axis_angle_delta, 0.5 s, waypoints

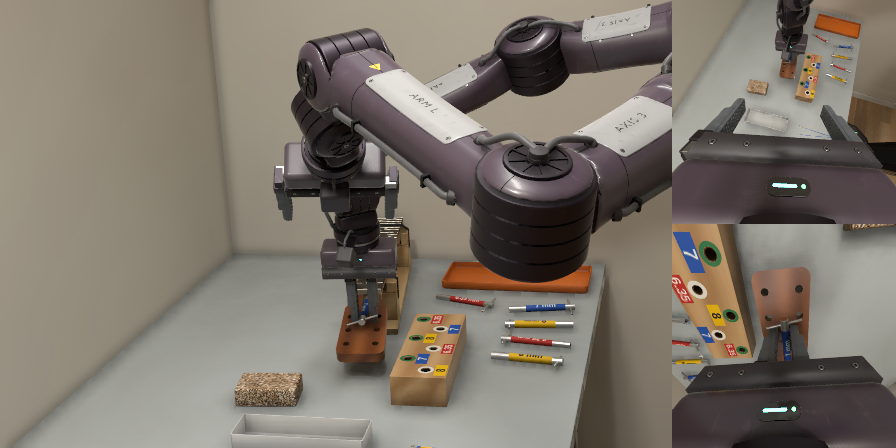R 625 -152 79, 4 -16 -99, 96 27 0, 17. L 517 160 344, 29 -67 -68, -93 -36 -5, 110. Camera -9 1330 711, 40 -87 -29, -92 -39 -7

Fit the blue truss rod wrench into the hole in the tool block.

right position: -0.1 0.2 0.0; rotation: 0.60 0.62 0.50 0.5; gripper: 0.8
left position: 0.0 0.0 0.0; rotation: 0.64 -0.76 0.09 0.1
